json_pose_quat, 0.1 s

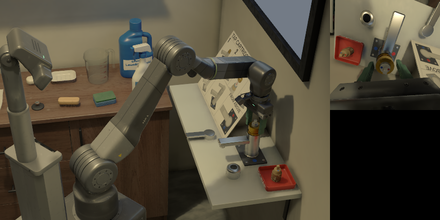R 647 -255 1000, 0 0 -100, 33 94 0, 59. Base. Camera -775 -910 2183, 64 49 -59, 61 -79 1
{"arm": {"position": [0.647, -0.255, 1.000], "rotation": [0.000, 0.170, 0.986, 0.002], "gripper": 0.059}, "base": [0.000, 0.000, 0.000]}

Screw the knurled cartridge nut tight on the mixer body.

{"arm": {"position": [0.646, -0.255, 1.001], "rotation": [-0.001, -0.070, 0.998, 0.003]}}
